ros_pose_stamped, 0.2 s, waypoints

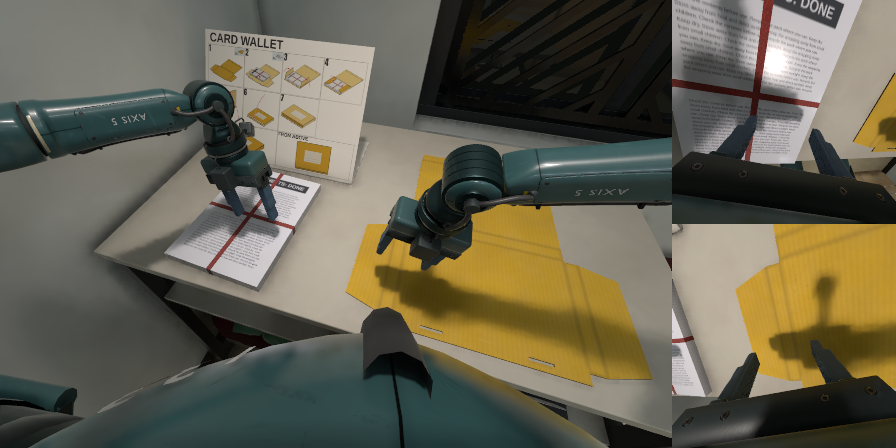R 407 -64 70, 15 19 -97, -12 -97 -21, 72. L 468 228 71, -15 -19 -97, -20 -96 22, 73. Base. Head 9 49. Camera 106 12 487, 64 10 -76, 15 -99 0
right_pose: {position: {x: 0.4073, y: -0.0635, z: 0.0701}, orientation: {x: -0.990, y: 0.068, z: -0.069, w: 0.100}}
right_gripper: {position: 0.0718}
left_pose: {position: {x: 0.4682, y: 0.2283, z: 0.0711}, orientation: {x: 0.987, y: -0.107, z: -0.064, w: 0.103}}
left_gripper: {position: 0.0728}
base: {forward: 0.0000, left: 0.0000, turn_left: 0.000}
head: {pan: 0.149, tilt: 0.862}

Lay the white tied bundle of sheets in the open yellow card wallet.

right_pose: {position: {x: 0.4232, y: -0.0093, z: 0.0716}, orientation: {x: -0.988, y: 0.072, z: -0.082, w: 0.113}}
left_pose: {position: {x: 0.4822, y: 0.2611, z: 0.0725}, orientation: {x: 0.985, y: -0.102, z: -0.074, w: 0.115}}
base: {forward: 0.0001, left: 0.0001, turn_left: 0.000}
